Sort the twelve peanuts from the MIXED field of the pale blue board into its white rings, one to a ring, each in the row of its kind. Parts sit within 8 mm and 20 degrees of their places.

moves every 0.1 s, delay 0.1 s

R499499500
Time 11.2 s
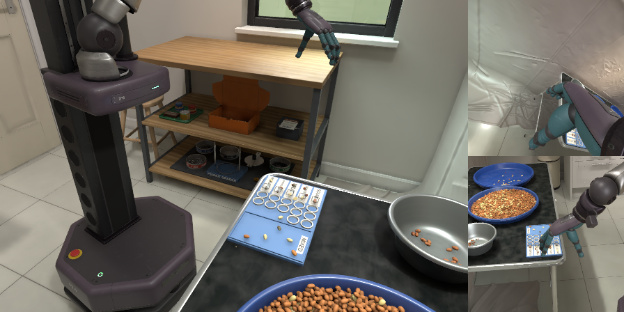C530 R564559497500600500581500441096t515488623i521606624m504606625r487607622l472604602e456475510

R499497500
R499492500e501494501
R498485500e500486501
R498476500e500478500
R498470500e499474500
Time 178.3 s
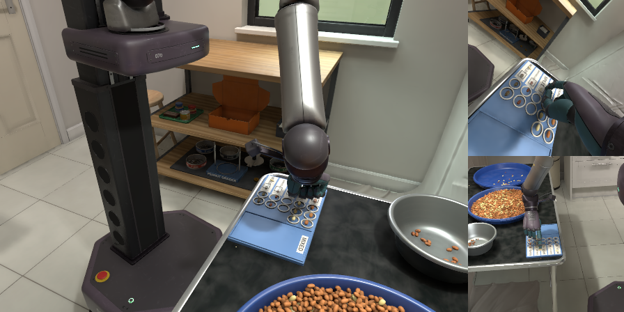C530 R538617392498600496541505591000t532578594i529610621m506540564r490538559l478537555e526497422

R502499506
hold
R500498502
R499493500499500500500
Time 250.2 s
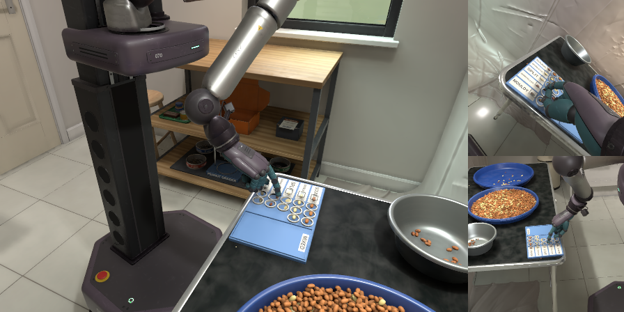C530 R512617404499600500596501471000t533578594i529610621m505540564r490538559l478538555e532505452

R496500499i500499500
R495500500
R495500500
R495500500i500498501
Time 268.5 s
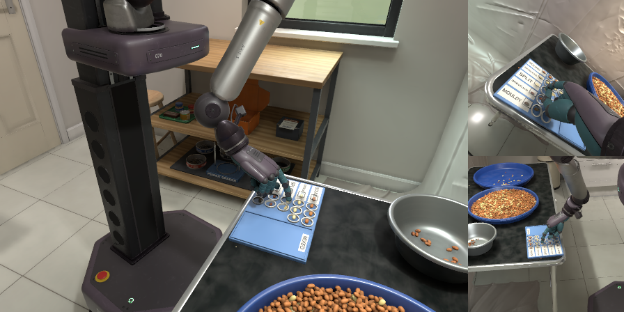C530 R518618402502600499593498463000t533578594i529610621m505540564r490538559l478538555e530497442

R500500501e501501505
hold
R500500502
hold
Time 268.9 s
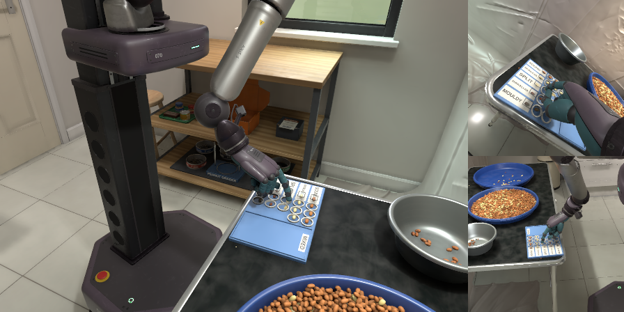C530 R518618402502600499593497463000t533578594i529610622m505540564r490538559l478538555e531497444

R500500502
Ri501499500
hold
hold
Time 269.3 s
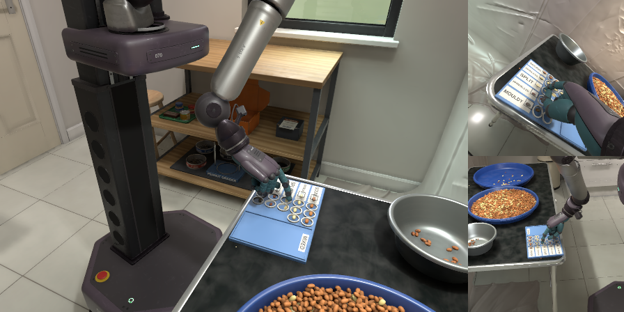C530 R519618403502600499593498463000t533578594i529609622m505540564r490538559l478538555e531497444

Ri500501500
R499499500
R499498500
R499496500
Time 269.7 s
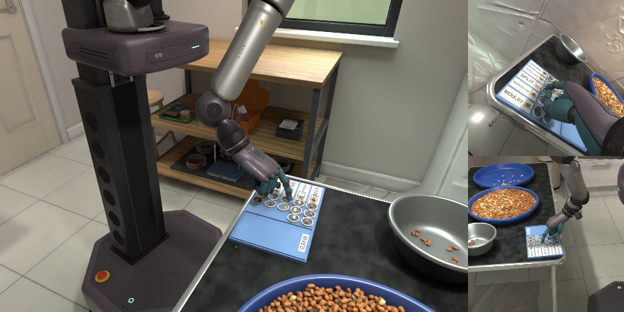C530 R519618403502600499593498463000t533578594i529610622m505540564r490538559l478538555e531497444

R499495500
R499492500
R498490498
R494486492500501501500
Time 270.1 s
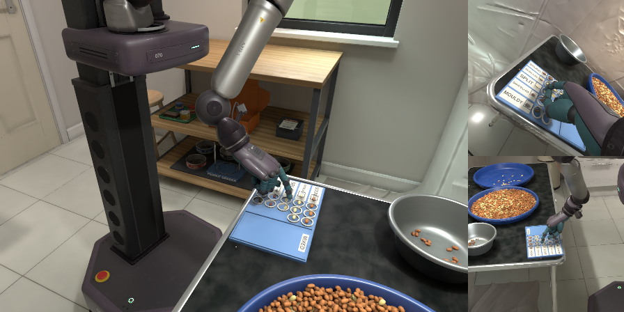C530 R519616403502600499593498463000t533578594i529610622m505540564r490538559l478538555e530495444

R490484483501502504500
R485479473502503506500
R482475466503504508500e490472478
R479472461504505508500e488468474
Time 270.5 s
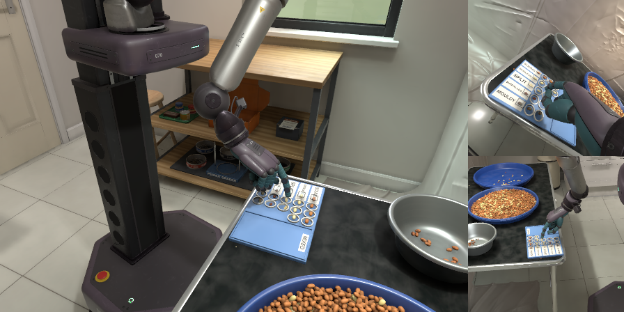C530 R516611399499600500592501461000t533578594i529610622m505540564r490538559l478538555e529490441

R479472461504505509500e486468475
R482476466504504507500e487472477
R485481474503503506500e489479484
R490488484
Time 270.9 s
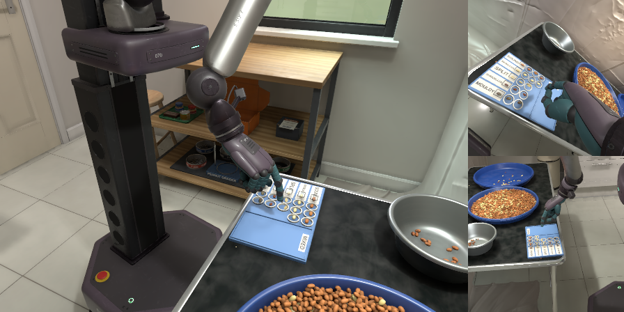C530 R509602385489599506589512456000t533578594i529610622m505540564r490538559l478538555e524479432

hold
hold
hold
hold
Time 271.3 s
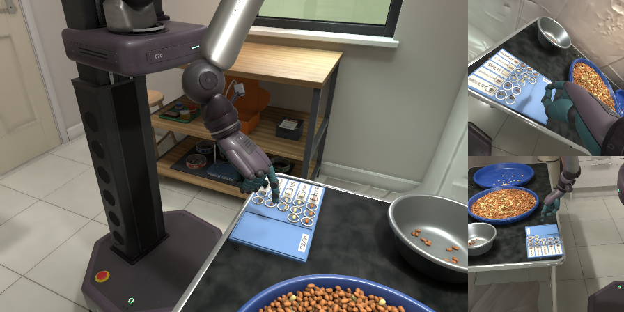C530 R507600383487599507588515455000t533578594i529610622m505540564r490538559l478538555e523477431

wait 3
R496505508499501499500
R492511518498501497500
R488519530498501495500
R484523537497501494500
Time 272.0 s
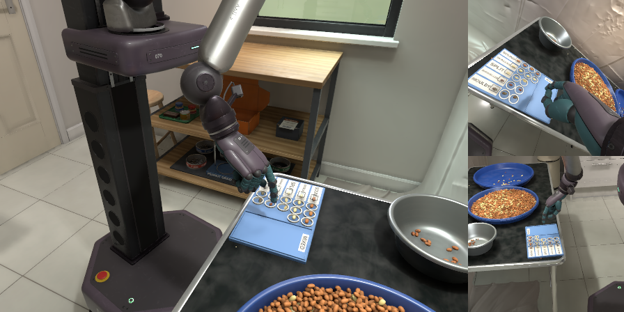C530 R506603387490599505588512455000t533578594i529610622m505540564r490538559l478538555e525481432

R482526542497501493500e514543511
R482526542496501493500
R484522536496501494500
R487518527
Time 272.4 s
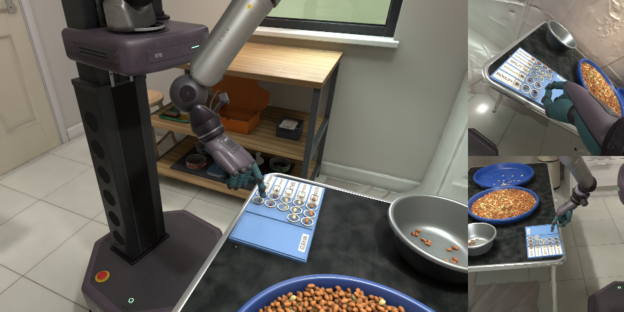C530 R501611401497600502588503453000t533578594i529610622m505540564r490538559l478538555e529495436

R491513516499500497500
R495511507
R498509502500500499500
R499508500
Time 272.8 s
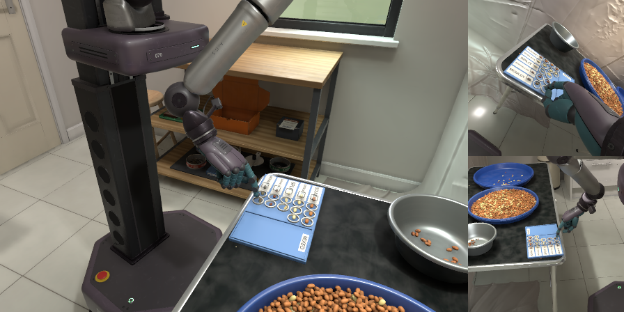C530 R499615405499600500588501453000t533578594i529610622m505540564r490538559l478538555e530500436

R500505500
R499503500
R500502500
hold
